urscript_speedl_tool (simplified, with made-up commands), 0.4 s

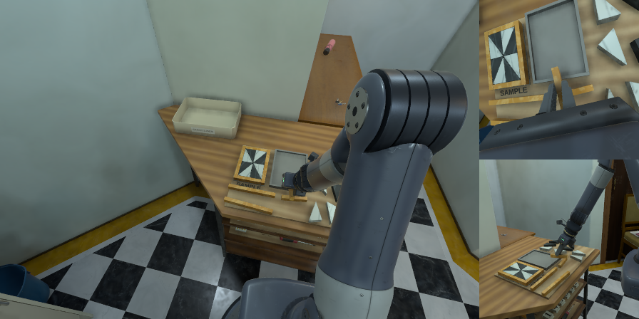R 194 667 452, -3 88 47, 99 9 -11, 13. Base. Camera 750, 0 76 65, 100 0 0

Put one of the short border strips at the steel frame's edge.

speedl(in_tool([0.020, -0.004, 0.011, 0.29, -0.02, -0.52]), a=5)
rq_move(240)
set_base([0.000, 0.000, 0.000])
